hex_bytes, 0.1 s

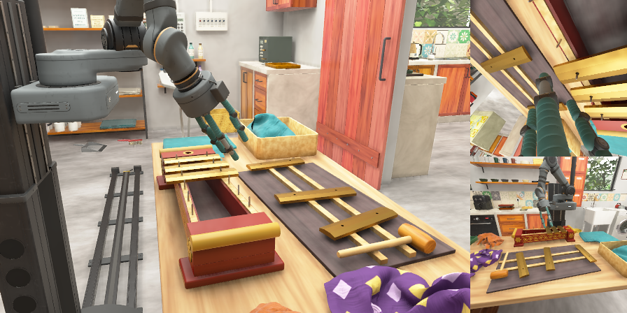R -6 270 879, 46 83 30, -72 55 -41, 59. Base. Camera 440, 0 32 95, 100 0 0

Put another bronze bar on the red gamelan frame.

86475D89C7FC8328396FF800800800
